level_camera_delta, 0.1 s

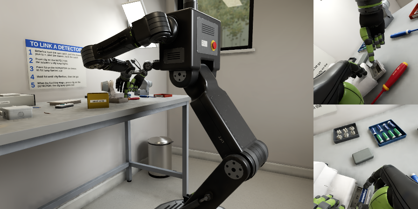R -199 85 1505, -44 73 -52, -39 37 85, 20, tips 15 23 124, 15 70 125, 7 45 62, -10 43 56, -22 42 51. L -212 91 1402, -19 95 25, 27 29 -92, 95, tips 15 12 123, 22 -95 127, 4 -100 127, -13 -107 122, -27 -103 103. Base. Camera 988, 0 12 99, 100 1 0

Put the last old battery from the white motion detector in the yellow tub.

R500500500500500500485t501512497i502489498m500499501r500499500l501499501 L498478500497499499495i499506501m500504500l500499499 B500500500
